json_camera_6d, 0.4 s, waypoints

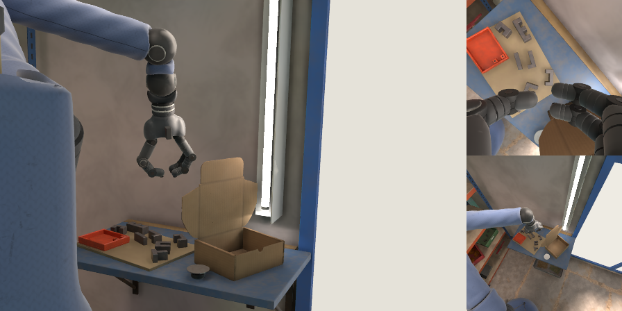R -181 53 1428, 1 92 39, 93 -15 33, 17, tips 0 -20 159, 15 19 160, -15 19 160. Base. Camera 516, 3 -99 -17
{"arm": {"position": [-0.181, 0.053, 1.428], "rotation": [-0.360, -0.361, 0.860, 0.933, -0.149, 0.328], "gripper": 0.017, "thumb": [0.000, -0.020, 0.159], "index": [0.015, 0.019, 0.160], "middle": [-0.015, 0.019, 0.160]}, "base": [0.000, 0.000, 0.000]}

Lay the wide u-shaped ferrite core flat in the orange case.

{"arm": {"position": [-0.148, 0.204, 1.486], "rotation": [-0.372, -0.168, 0.913, 0.928, -0.043, 0.370], "gripper": 0.017, "thumb": [0.000, -0.021, 0.159], "index": [0.015, 0.019, 0.160], "middle": [-0.015, 0.019, 0.160]}, "base": [0.000, 0.000, 0.000]}
